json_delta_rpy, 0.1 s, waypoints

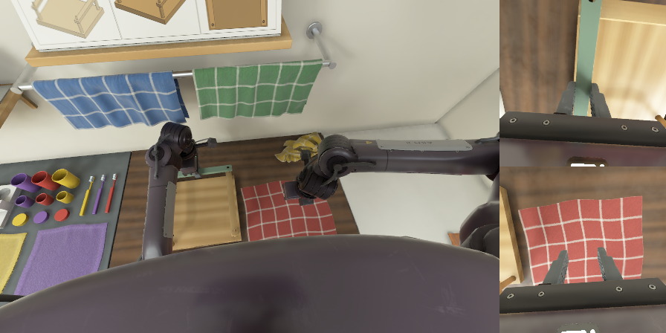R 352 -193 933, 26 1 -97, 0 -100 -1, 44. L 497 130 902, 0 -5 -100, -100 0 0, 21. Base. Head -8 60. Camera 121 -11 1556, 49 -7 -87, -14 -99 0

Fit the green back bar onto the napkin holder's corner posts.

{"right": {"position": {"x": -0.1, "y": 0.0, "z": -0.1}}, "left": {"position": {"x": 0.0, "y": 0.0, "z": -4.0}, "grip": 0.16}, "base": {"forward": -0.3, "left": -0.4, "turn_left": 0.0}, "head": {"pan": 0.0, "tilt": -0.2}}
